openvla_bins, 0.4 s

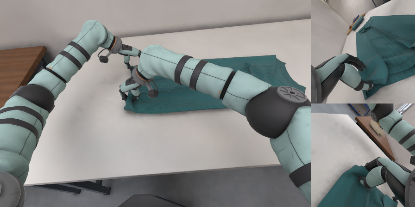R -85 -12 550, 8 57 82, -99 -5 13, 0, tips 14 37 102, 19 49 105, 4 49 105. L -80 -160 648, 16 55 82, -96 28 0, 42, tips 12 -12 104, 18 -67 105, 3 -67 105. Base. Head 18 42. Camera 1268, -7 -58 -81

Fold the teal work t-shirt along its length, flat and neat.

128 128 128 128 128 128 0 128 128 128 128 128 128 128 128 128 128 131 132 128 128 128 133 128 128 128 128 128 128 128 128 128 128 128 128 128 128
